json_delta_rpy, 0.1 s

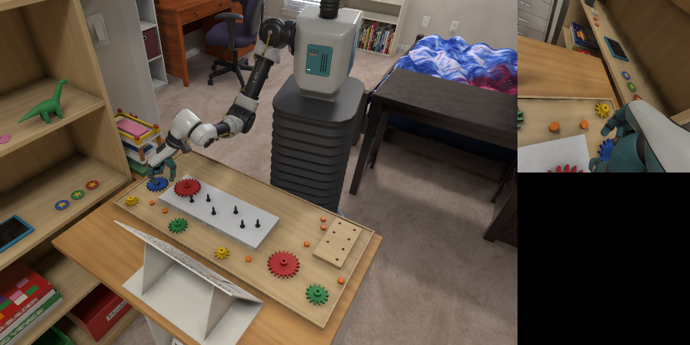R 537 -390 88, 3 2 -100, 62 -78 0, 21, tips 15 22 124, 15 72 125, 7 44 72, -10 40 64, -21 39 58. Base. Camera 1252 231 886, -71 -27 -65, -37 93 1

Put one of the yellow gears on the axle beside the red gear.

{"arm": {"position": {"x": 13.1, "y": -17.5, "z": -0.8}, "rotation": {"roll": -0.3, "pitch": 0.4, "yaw": 0.2}}}
